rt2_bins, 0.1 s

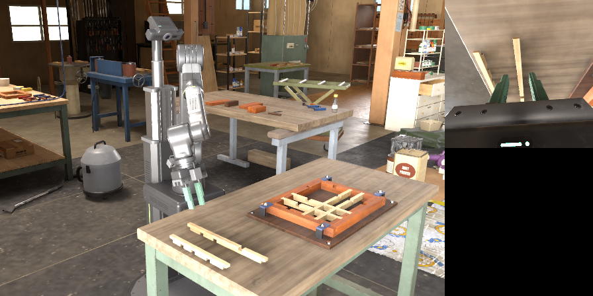R 491 -269 102, 33 5 -94, -13 99 0, 36. Base. Camera 1544 -1032 670, -74 61 -28, 63 77 1

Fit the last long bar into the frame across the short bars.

0 130 129 127 128 128 128 172 128 128 128
